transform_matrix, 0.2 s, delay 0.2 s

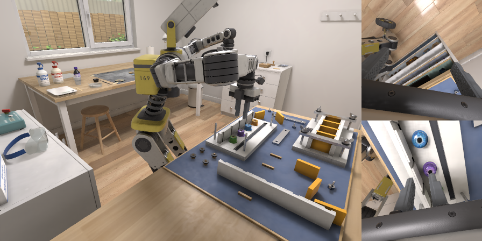R 362 -175 116, 1 0 -100, 75 -66 0, 25. L 330 350 200, 0 0 -100, 100 9 0, 110. Base. Camera 207 -981 452, -11 90 -42, 99 13 1
right matrix: 0.658 0.753 0.007 0.362 0.753 -0.658 0.001 -0.175 0.006 0.004 -1.000 0.116; gripper: 0.025
left matrix: -0.092 0.996 -0.003 0.330 0.996 0.092 0.000 0.350 0.000 -0.003 -1.000 0.200; gripper: 0.110
base: 0.000 0.000 0.000

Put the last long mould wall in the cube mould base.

right matrix: 0.931 0.365 0.003 0.372 0.365 -0.931 0.003 -0.289 0.004 -0.002 -1.000 0.131; gripper: 0.028
left matrix: -0.092 0.996 -0.002 0.330 0.996 0.092 0.001 0.350 0.001 -0.002 -1.000 0.200
